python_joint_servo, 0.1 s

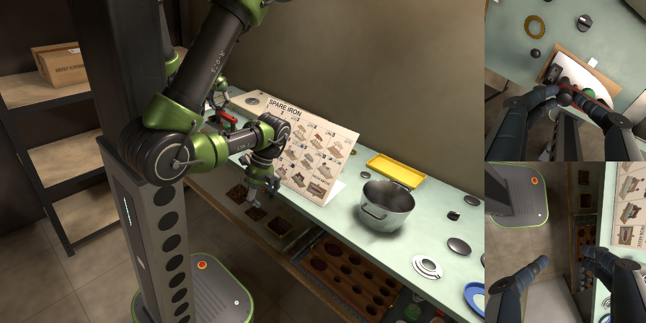R joints -3 -48 130 0 -104 1, 161 -216 164, 31 1 -95, 95 4 31, 49, tips 0 -34 146, 12 32 147, -12 32 147. L joints 33 6 86 40 -95 87, 470 389 146, 1 0 -100, 46 -89 0, 21, tips 0 21 145, 12 -18 147, -12 -18 147. Torso joints 839. Base. Camera -364 -641 775, 57 58 -59, 73 -68 4
right.servo_j([-0.052, -0.842, 2.274, 0.003, -1.818, 0.013])
right.gripper.move(0.049)
right.move_thumb(0.000, -0.034, 0.146)
right.move_index(0.012, 0.032, 0.147)
right.move_middle(-0.012, 0.032, 0.147)
left.servo_j([0.573, 0.112, 1.503, 0.696, -1.661, 1.520])
left.gripper.move(0.021)
left.move_thumb(0.000, 0.021, 0.145)
left.move_index(0.012, -0.018, 0.147)
left.move_middle(-0.012, -0.018, 0.147)
torso.move(0.839)
base.move(0.000, 0.000, 0.000)

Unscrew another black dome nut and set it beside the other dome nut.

right.gripper.move(0.050)
right.move_index(0.012, 0.033, 0.147)
right.move_middle(-0.012, 0.033, 0.147)
left.servo_j([0.557, 0.186, 1.409, 0.651, -1.881, 1.224])
left.gripper.move(0.016)
left.move_thumb(0.000, 0.021, 0.146)
left.move_index(0.012, -0.013, 0.147)
left.move_middle(-0.012, -0.012, 0.147)
